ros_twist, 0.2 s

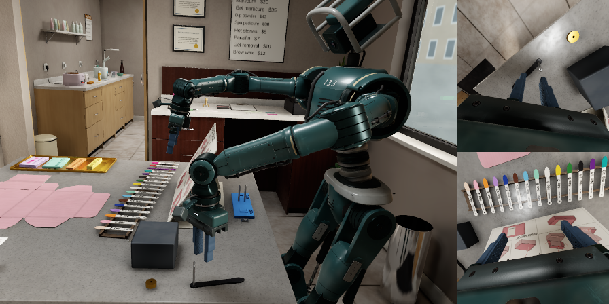R 609 -111 217, 19 -2 -98, -9 -100 1, 110. L 516 386 94, -1 -1 -100, 59 -80 0, 28. Base. Camera 563 1101 547, -12 -95 -28, -99 11 5

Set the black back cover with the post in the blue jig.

right_twist: {linear: {x: 0.000, y: 0.000, z: 0.000}, angular: {x: 0.00, y: 0.00, z: 0.00}}
right_gripper: {position: 0.110}
left_twist: {linear: {x: 0.037, y: -0.015, z: -0.092}, angular: {x: 0.00, y: 0.00, z: 0.00}}
left_gripper: {position: 0.028}
cmd_vel: {linear: {x: 0.000, y: 0.000}, angular: {z: 0.00}}
